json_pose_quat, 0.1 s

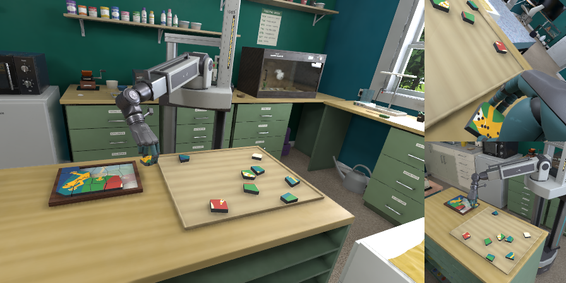R 625 -91 74, 0 1 -100, 64 76 0, 42, tips 15 15 122, 24 73 123, 6 72 123, -8 29 64, -17 30 56. Base. Camera 1405 136 490, -92 0 -38, -4 100 9
{"arm": {"position": [0.625, -0.091, 0.074], "rotation": [0.003, -0.343, -0.939, -0.002], "gripper": 0.042, "thumb": [0.015, 0.015, 0.122], "index": [0.024, 0.073, 0.123], "middle": [0.006, 0.072, 0.123], "ring": [-0.008, 0.029, 0.064], "little": [-0.017, 0.030, 0.056]}, "base": [0.000, 0.000, 0.000]}

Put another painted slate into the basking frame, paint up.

{"arm": {"position": [0.645, -0.147, 0.073], "rotation": [-0.003, -0.396, -0.918, -0.011], "gripper": 0.027, "thumb": [0.016, 0.029, 0.120], "index": [0.023, 0.066, 0.122], "middle": [0.006, 0.065, 0.121], "ring": [-0.008, 0.029, 0.063], "little": [-0.016, 0.030, 0.057]}}
